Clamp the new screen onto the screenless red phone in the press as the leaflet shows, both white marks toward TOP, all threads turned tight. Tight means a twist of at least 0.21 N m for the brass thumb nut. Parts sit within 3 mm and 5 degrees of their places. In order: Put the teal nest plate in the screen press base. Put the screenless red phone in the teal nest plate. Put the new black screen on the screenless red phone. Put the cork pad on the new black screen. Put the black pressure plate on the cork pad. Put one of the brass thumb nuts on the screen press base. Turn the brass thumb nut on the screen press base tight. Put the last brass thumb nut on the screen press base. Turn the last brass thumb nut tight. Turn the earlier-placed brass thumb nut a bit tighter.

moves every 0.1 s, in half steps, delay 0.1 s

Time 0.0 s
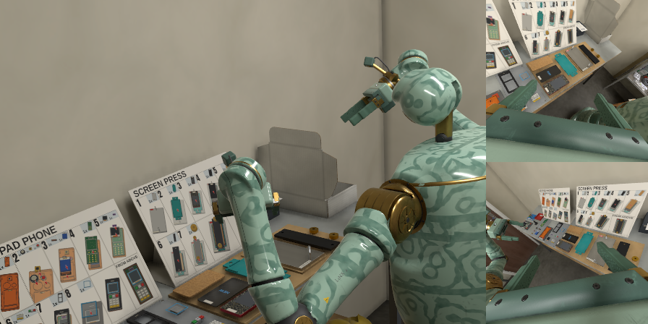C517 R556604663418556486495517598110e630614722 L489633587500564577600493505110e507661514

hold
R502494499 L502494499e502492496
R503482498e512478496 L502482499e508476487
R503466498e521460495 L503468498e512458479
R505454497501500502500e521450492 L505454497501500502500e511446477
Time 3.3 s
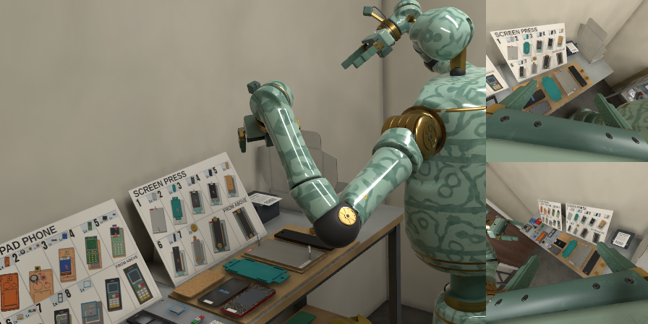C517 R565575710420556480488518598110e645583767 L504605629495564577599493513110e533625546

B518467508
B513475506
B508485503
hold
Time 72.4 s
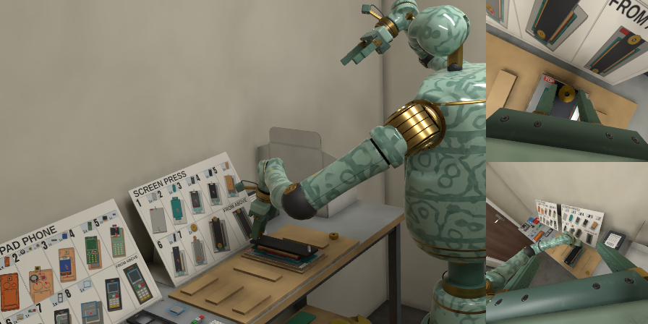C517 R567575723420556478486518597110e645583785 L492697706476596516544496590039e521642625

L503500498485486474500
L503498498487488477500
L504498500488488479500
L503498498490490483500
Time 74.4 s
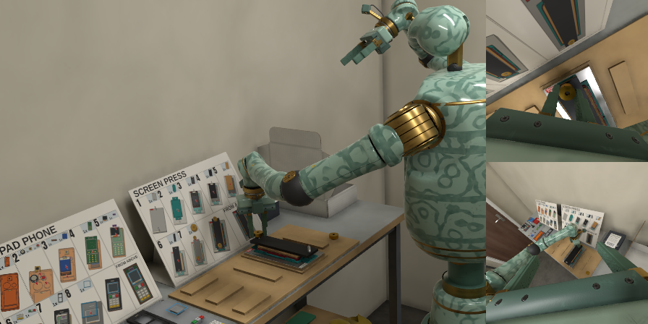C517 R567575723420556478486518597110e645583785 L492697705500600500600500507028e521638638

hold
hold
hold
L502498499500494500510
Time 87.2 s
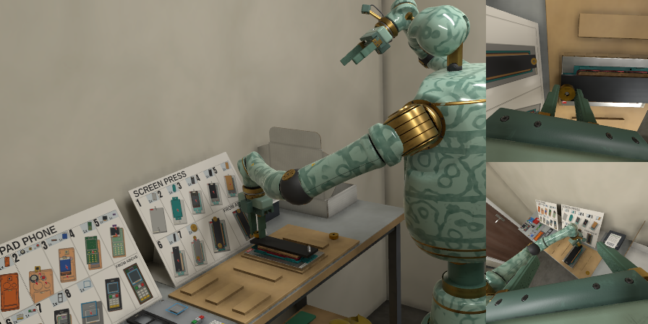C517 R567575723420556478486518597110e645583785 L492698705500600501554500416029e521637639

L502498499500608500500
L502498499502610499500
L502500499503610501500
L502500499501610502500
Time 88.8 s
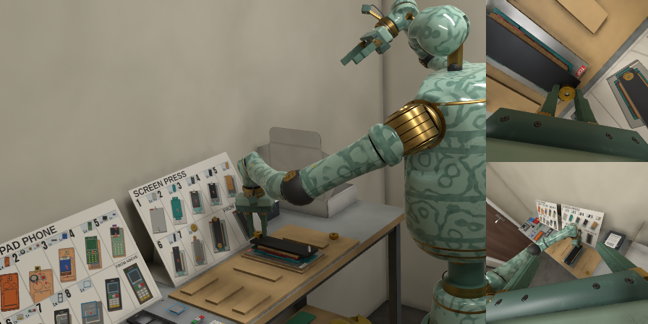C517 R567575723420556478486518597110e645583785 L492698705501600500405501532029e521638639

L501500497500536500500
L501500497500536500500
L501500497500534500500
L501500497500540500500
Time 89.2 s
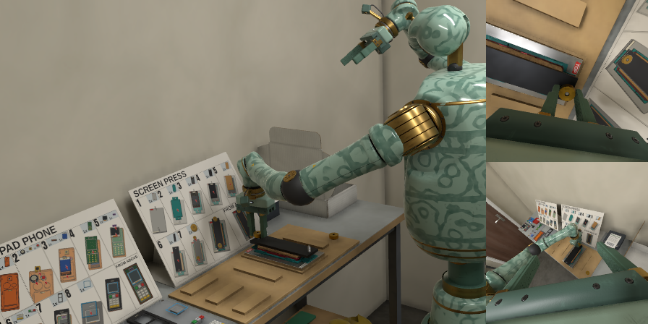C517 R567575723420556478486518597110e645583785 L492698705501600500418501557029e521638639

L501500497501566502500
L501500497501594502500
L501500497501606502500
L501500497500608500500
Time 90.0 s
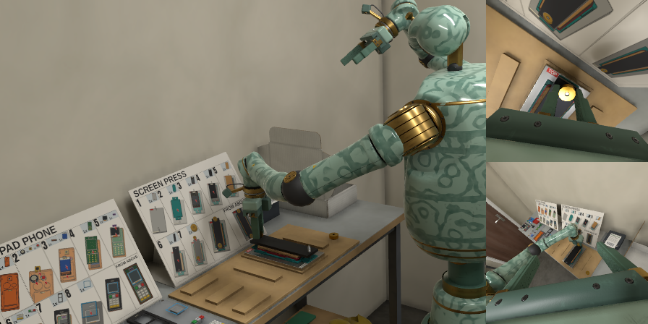C517 R567575723420556478486518597110e645583785 L492698705500600500542500591029e522638639

L502500499502610499500
L502500499502610499500
L502500499500610500500
L502500499500602500500
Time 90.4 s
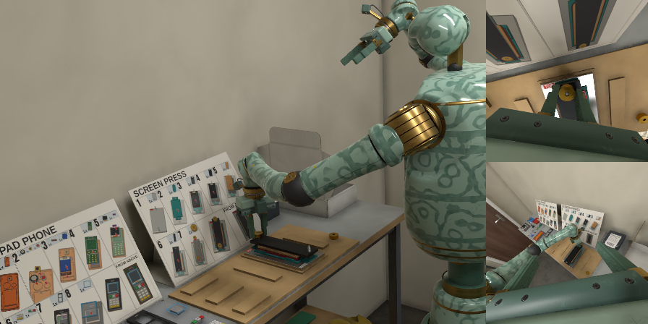C517 R567575723420556478486518597110e645583785 L492698705500600500595500530029e522639639

L502500499500562500500
L502500499500522500500
hold
hold
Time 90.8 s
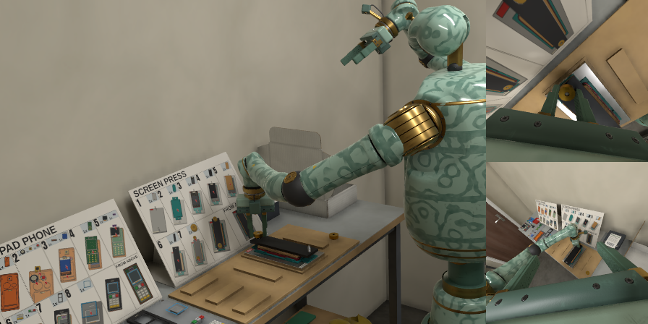C517 R567575723420556478486518597110e645583785 L492698705500600500600500492029e522639639

L502500499500494500510
L502500499500480500509
L500498500500444500500
L500498500500410500500
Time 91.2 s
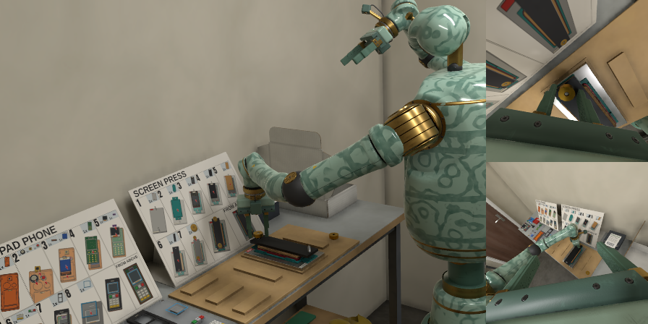C517 R567575723420556478486518597110e645583785 L492698705500600500600500504038e522639639

L500498500500394500500
L500498500500392500500e496494498
L500498500500392500500
L502498499500390500500
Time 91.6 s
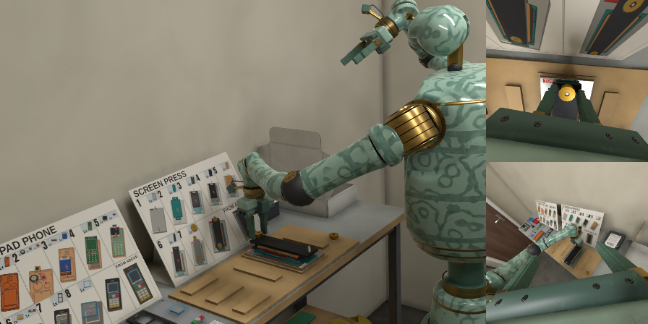C517 R567575723420556478486518597110e645583785 L492698705500600500567500574038e521638639

L502500499499390498500
L501500497499392498500
L500500500497392499500
L500500500497390499500
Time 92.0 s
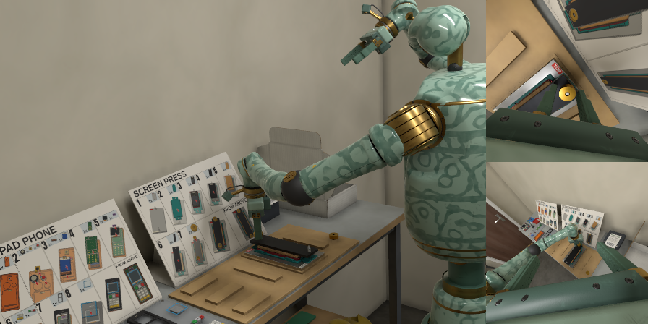C517 R567575723420556478486518597110e645583785 L492698705501600500491500600038e521638639

L502498499500390500500
L501498497500392500500
L499498498500392500500
L500498500499392498500
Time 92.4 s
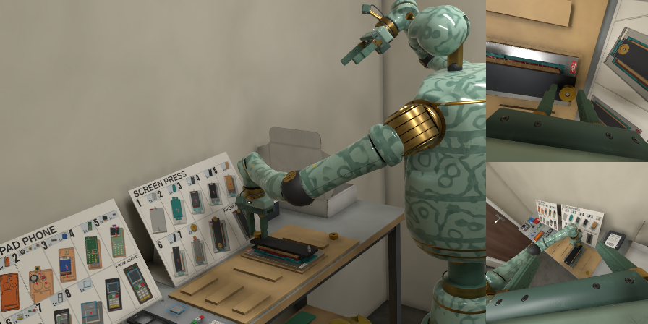C517 R567575723420556478486518597110e645583785 L492698705501600501420500560038e521638639

L503500501499390498500
L503500501497390499500
L500500500497392499500
L500498500500392500500
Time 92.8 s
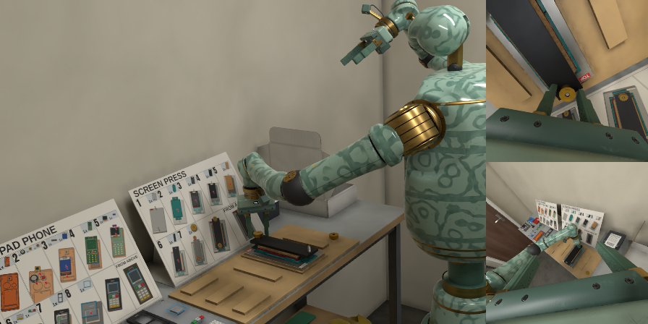C517 R567575723420556478486518597110e645583785 L492698705501600500402501482038e521638639

L500498500500392500500
L501500497500390500500
L502500499500390500500
L500498500499392498500
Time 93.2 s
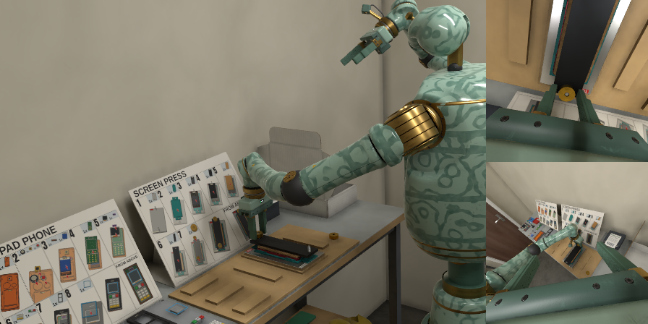C517 R567575723420556478486518597110e645583785 L492698705500600501447501415038e521638639

L500498500499392498500
L500498500500392500500e496494498
L502500499500390500500
L502498499500390500500
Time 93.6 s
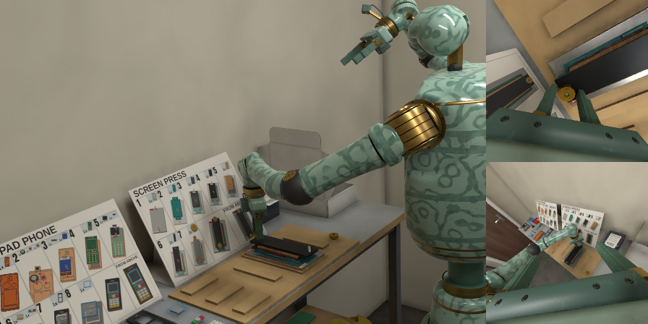C517 R567575723420556478486518597110e645583785 L492698705500600501527501404038e521637639

L502500499500392500500
L500498500500400500500
L500498500499436498500
hold
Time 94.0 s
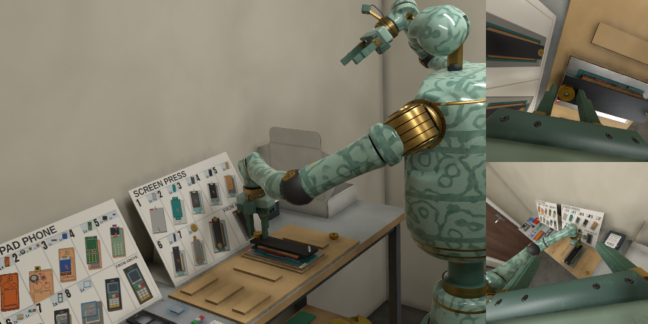C517 R567575723420556478486518597110e645583785 L492698705500600501586500449038e521637638

hold
hold
L499500498501506502486
L499500498501518502500
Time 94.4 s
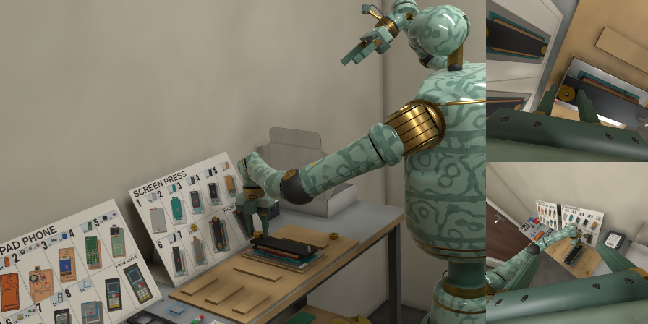C517 R567575723420556478486518597110e645583785 L492698705500600500588500452038e521637639

L502500499500554500500
L502500499500590500500
L502500499500606500500
L502500499500610500494
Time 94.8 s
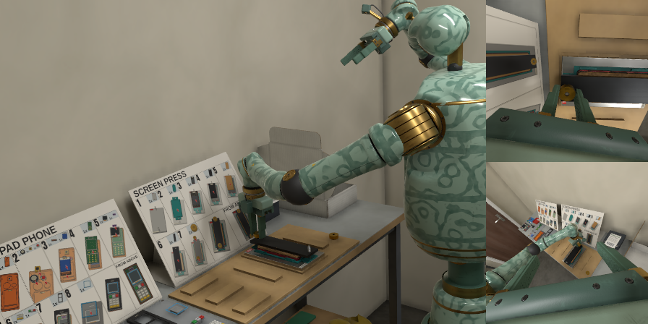C517 R567575723420556478486518597110e645583785 L492698705500600501555500416028e521637639

L502500499501610502500
L502500499501608502500
L502500499500608500500
L502500499500610500500
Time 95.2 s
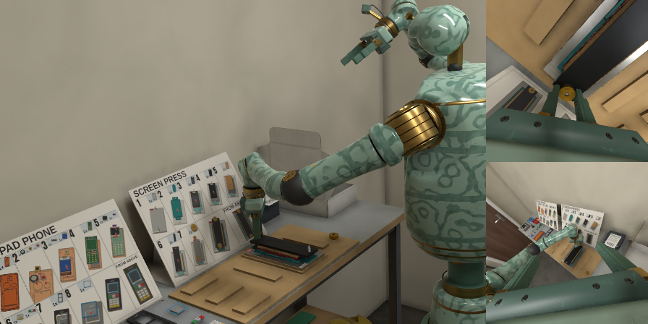C517 R567575723420556478486518597110e645583785 L492698705500600501475501403028e521638639

L502500499500610500500
L502500499500608500500
L502500499500608500500
L502500499500604500500
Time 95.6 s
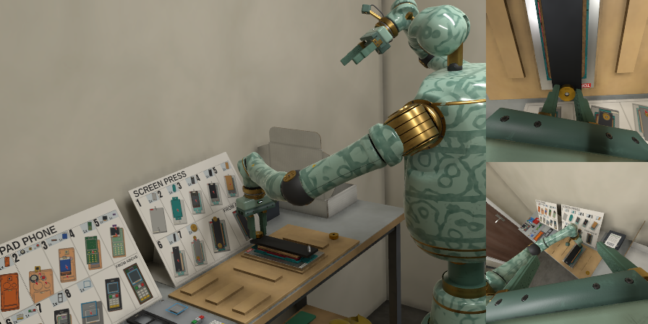C517 R567575723420556478486518597110e645583785 L492698705500600501412501453028e521638639

L502500499500580500500
L502500499500552500500
L501500497500538500500
L501500497500536500500
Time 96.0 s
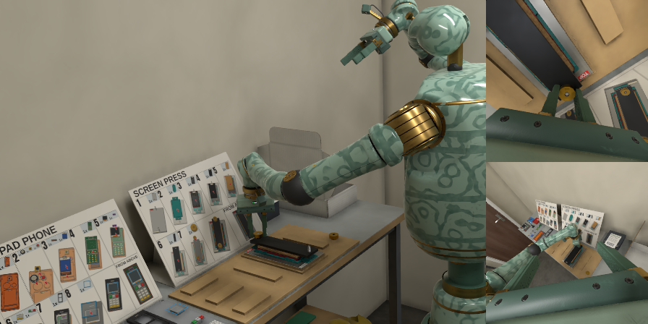C517 R567575723420556478486518597110e645583785 L492698705501600500400501505028e521638639

L501500497500536500500
L502500499500536500500
L502500499500536500500
L502500499500536500500
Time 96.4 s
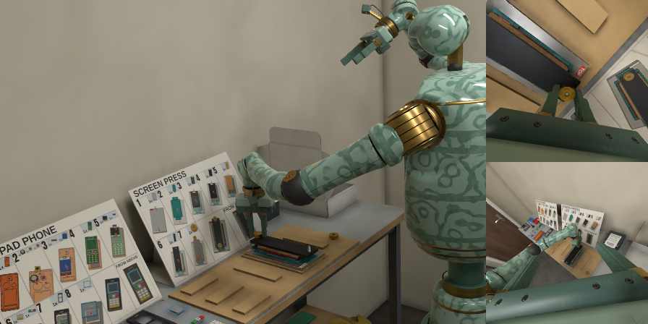C517 R567575723420556478486518597110e645583785 L492698705501600500405501532028e521638639

L501500497500536500500
L501500497500536500500
L501500497500534500500
L501500497500540500500
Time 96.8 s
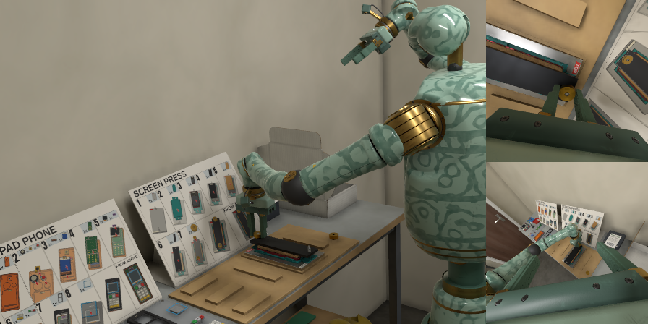C517 R567575723420556478486518597110e645583785 L492698705501600500418501557028e522638639

L501500497501566502500
L501500497501594502500
L501500497500606500500
L501500497500604500500
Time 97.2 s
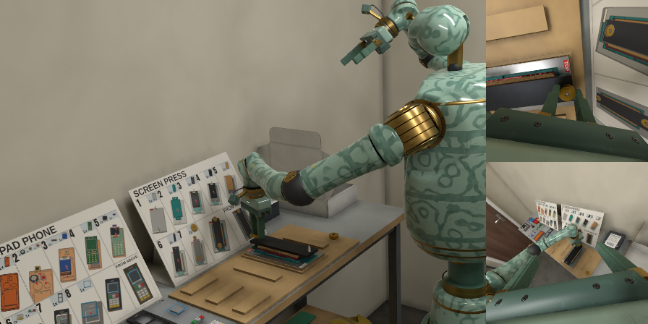C517 R567575723420556478486518597110e645583785 L492698705500600500461500592028e522638639

L501500497500578500500
L502500499500552500500
L502500499500540500500
L501500497502536499500
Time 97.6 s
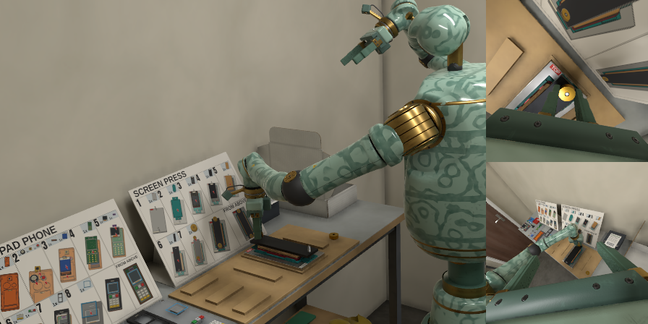C517 R567575723420556478486518597110e645583785 L492698705500600500514500599028e522638639

L501500497502536499500
L501500497500540500500
L502500499500566500500
L502500499501594502500
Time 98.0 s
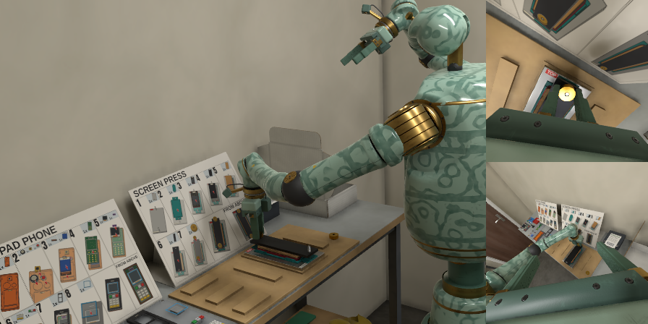C517 R567575723420556478486518597110e645583785 L492698705501600500545500589028e522638639

L502500499501606502500
L502500499500608500500
L502500499500610500500
L502500499500602500500
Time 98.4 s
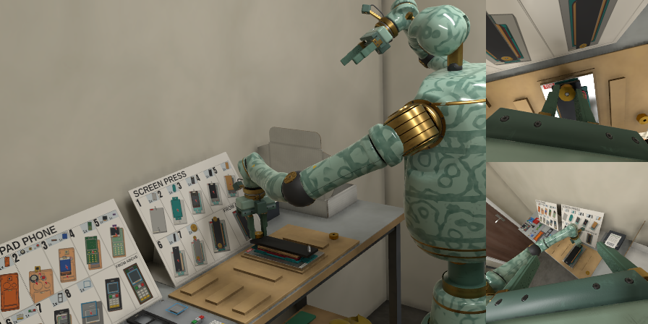C517 R567575723420556478486518597110e645583785 L492698705500600500595500530028e522639639

L502500499500562500500
L502500499500522500500
hold
hold
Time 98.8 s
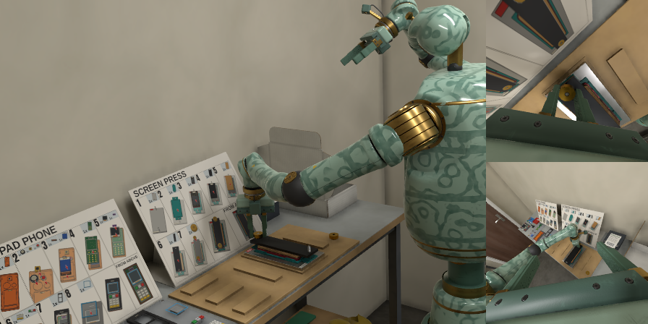C517 R567575723420556478486518597110e645583785 L492698705500600500600500492028e522639639

L502500499500494500510
L502500499500482500500
L500498500500444500500
L500496500500408500500
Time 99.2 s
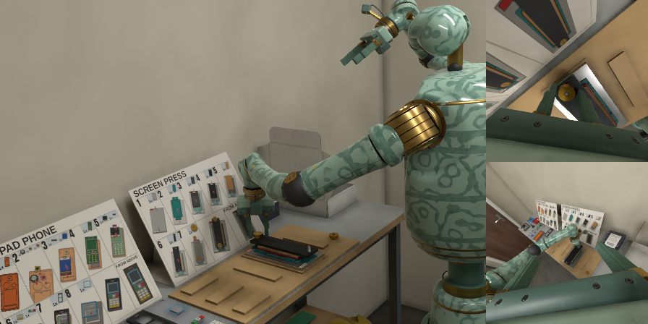C517 R567575723420556478486518597110e645583785 L492698705500600500600500503038e522639639

L500498500500394500500
L500498500500392500500
L500498500500390500500e496494500
L502498499500390500500
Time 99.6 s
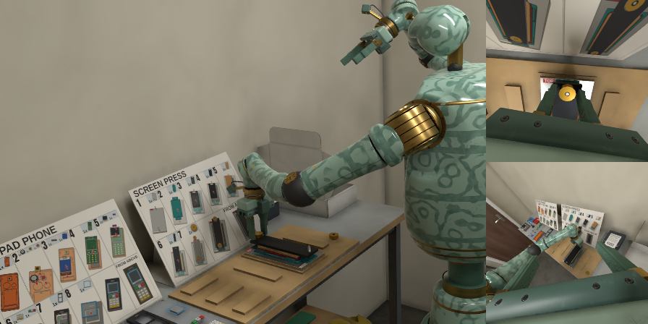C517 R567575723420556478486518597110e645583785 L492698705500600500567500574038e522639639

L502500499499392498500
L502500499499392498500
L500498500498390501500
L500500500498390501500
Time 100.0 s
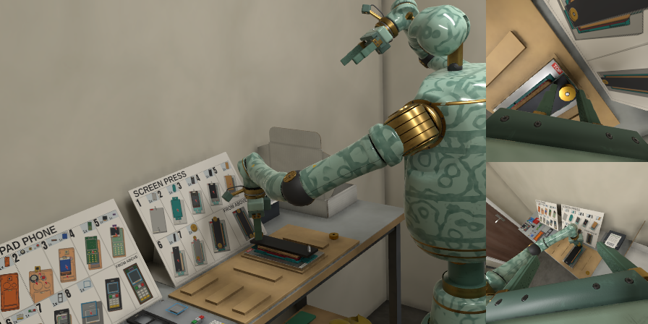C517 R567575723420556478486518597110e645583785 L492698705501600500491500600038e521638639

L500500500499392498500
L502500499499392498500
L502498499500392500500
L502498499500390500500
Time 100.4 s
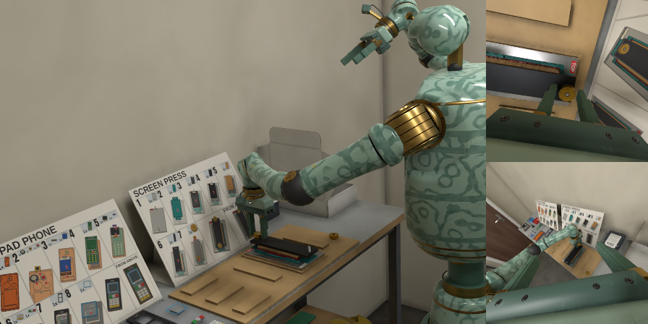C517 R567575723420556478486518597110e645583785 L492698705501600500420500560038e522638639

L500498500499390498500
L500500500499392498500
L500500500500392500500
L501500497500392500500
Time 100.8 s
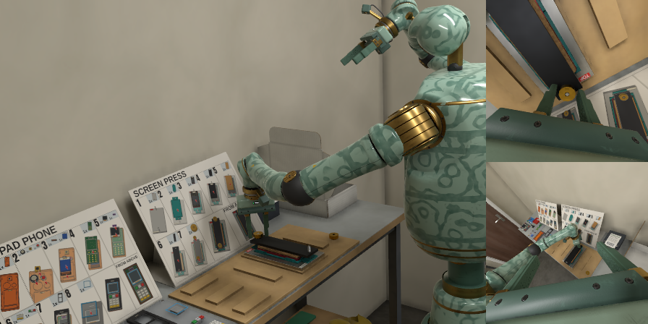C517 R567575723420556478486518597110e645583785 L492698705501600501402501482038e522638639

L502498499499390498500
L500498500499390498500
L500498500500392500500
L500500500500392500500e496494498
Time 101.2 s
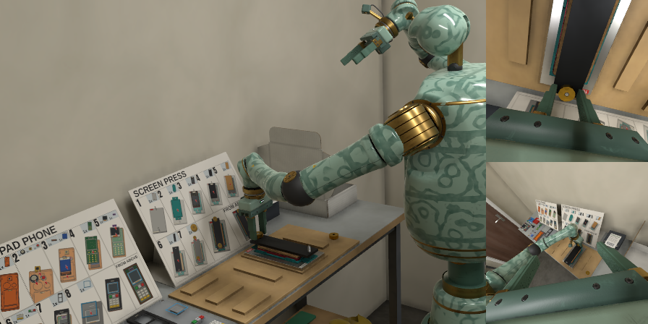C517 R567575723420556478486518597110e645583785 L492698705501600501447501415038e521638639

L502500499499390498500
L502498499499390498500
L500498500500392500500
L500498500500392500500
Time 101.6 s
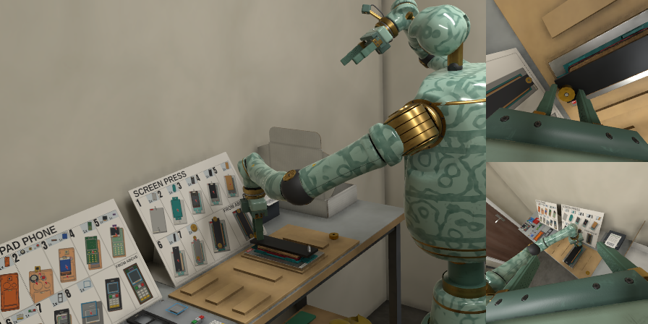C517 R567575723420556478486518597110e645583785 L492698705500600501527501404038e521637639

L501500497499392498500
L502500499499398498500
L500498500500436500500
L500498500
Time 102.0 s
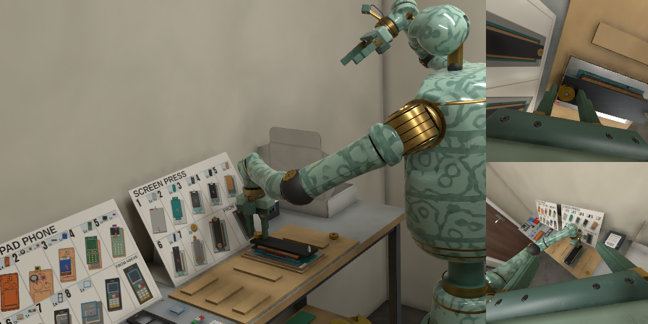C517 R567575723420556478486518597110e645583785 L492698705501600501586500449038e521637639

hold
hold
L500500500500506500486
L500500500500518500500
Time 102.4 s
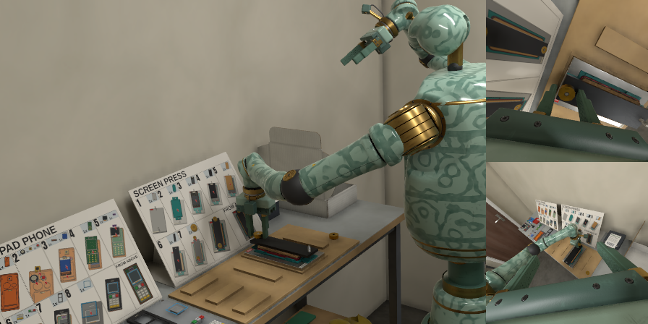C517 R567575723420556478486518597110e645583785 L492698705500600501588500452036e521637639

L502498499500552500500
L502500499500586500500
L502500499501602502493
L502500499501604502504
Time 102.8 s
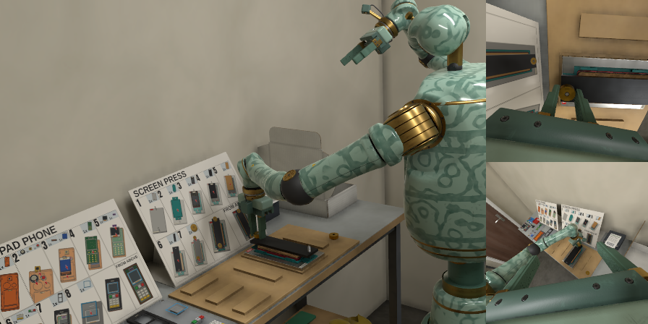C517 R567575723420556478486518597110e645583785 L492698705501600501556500417029e521637639

L502500499500604500500
L502500499500604500500
L502500499500604500500
L502500499500604500500
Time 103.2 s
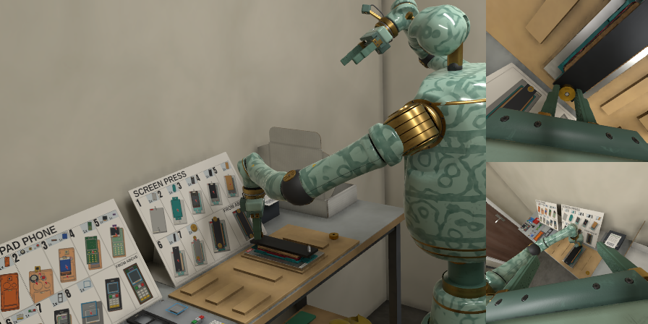C517 R567575723420556478486518597110e645583785 L492698705500600500480500402029e521638639

L502500499502604499500
L502500499502604499500
L502500499501604502500
L502500499501598502500
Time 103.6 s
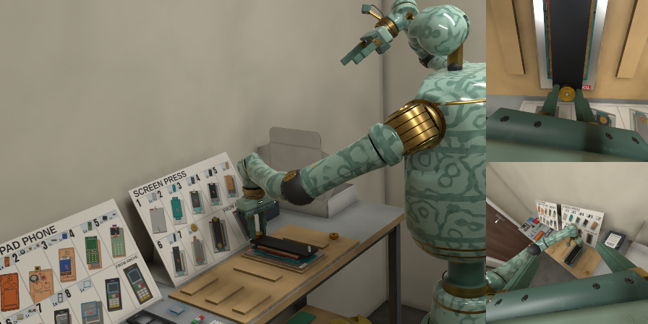C517 R567575723420556478486518597110e645583785 L492698705501600500416501445029e521638639

L502500499500574500500
L501500497500548500500
L501500497500538500500
L501500497500536500500
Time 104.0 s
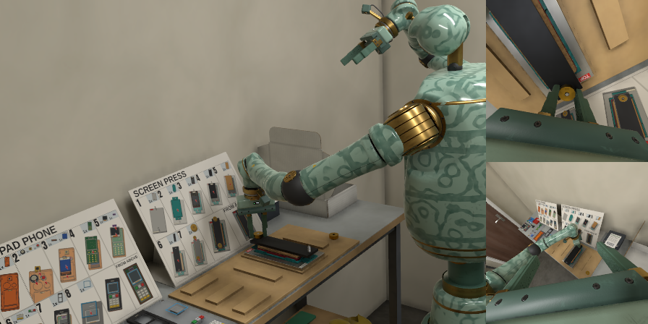C517 R567575723420556478486518597110e645583785 L492698705500600501400500493029e522638639

L502500499500534500500
L502500499500534500500
L501500497500534500500
L501500497500534500500
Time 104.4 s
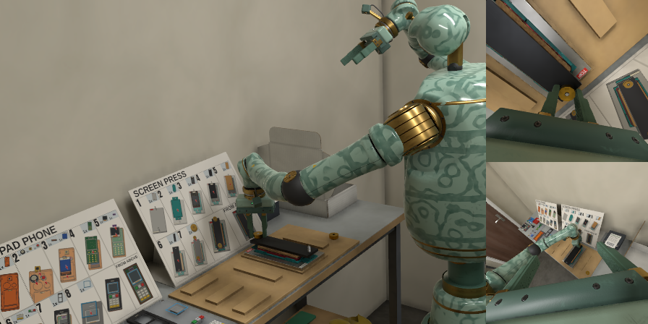C517 R567575723420556478486518597110e645583785 L492698705500600501402500520029e522638639

L501500497500534500500
L501500497500534500500
L501500497500534500500
L501500497500538500500
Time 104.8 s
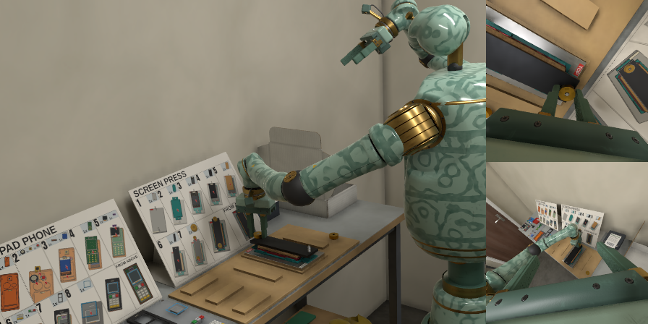C517 R567575723420556478486518597110e645583785 L492698705501600501410500545029e522638639

L501500497500562500500
L501500497500590500500
L501500497501602502500
L501500497501604502500
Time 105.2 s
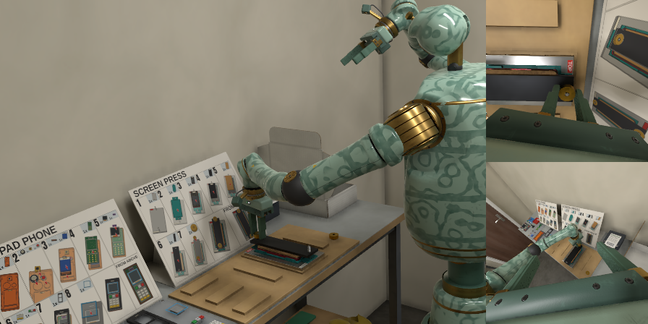C517 R567575723420556478486518597110e645583785 L492698705501600500447500584029e522638639

L501500497500604500500
L502500499500604500500
L502500499501604502500
L502500499501604502500
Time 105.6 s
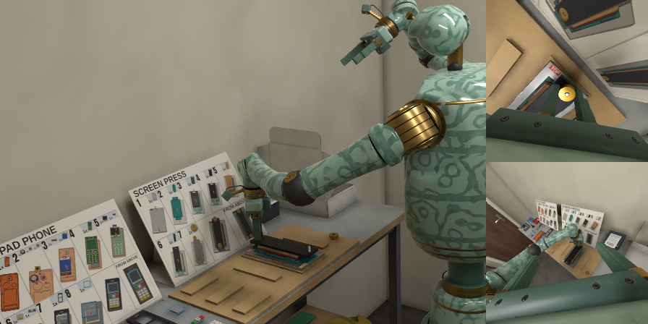C517 R567575723420556478486518597110e645583785 L492698705501600500522500597029e522638639

L501500497500604500500
L501500497500604500500
L502500499500604500500
L502500499502596499500
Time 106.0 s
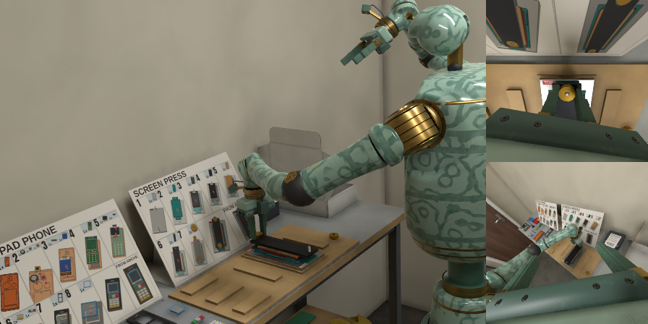C517 R567575723420556478486518597110e645583785 L492699705500600500585500553029e522639639

L502500499502560499500
L500500500500522500500
hold
hold
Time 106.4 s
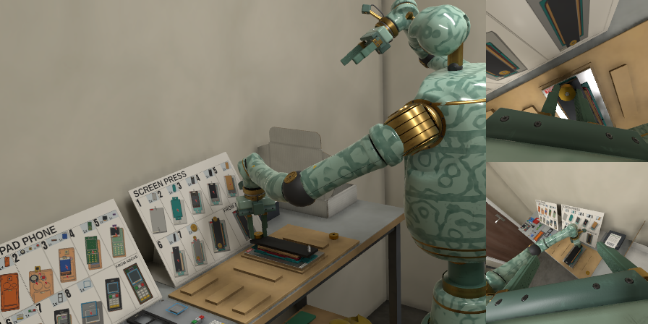C517 R567575723420556478486518597110e645583785 L492699705500600500598500518029e522639639

L500500500500500500513
hold
hold
hold
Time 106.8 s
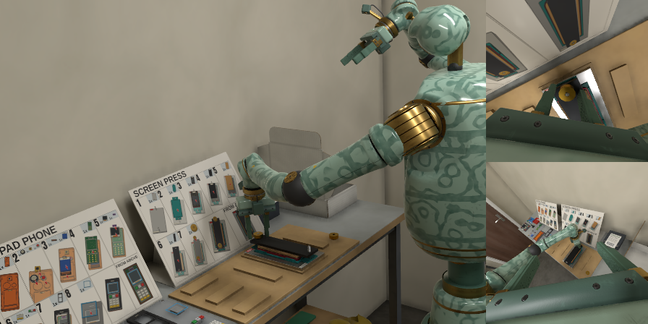C517 R567575723420556478486518597110e645583785 L492699705500600500598500518042e522639640

L502494499
L504478500503500501500
L510462501504500500500
L538464501512504500500
L571478503522508501500
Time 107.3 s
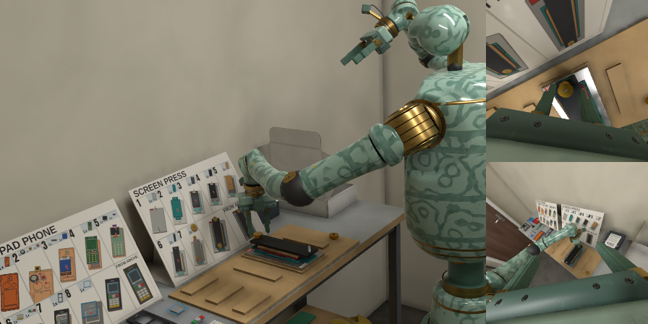C517 R567575723420556478486518597110e645583785 L493694705500600502598500518042e521638638

L594492503529512502500
L607500505533514502500
L611504508533514502500
L611506508535514501500
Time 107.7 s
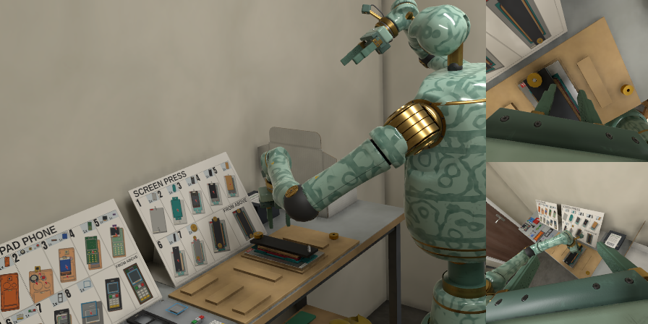C517 R567575723420556478485518597110e645583785 L512692706499598522600499509042e522644623

L611506508534514499500
L607504505532514500500
L597504504531512501500
L583506503526510501500
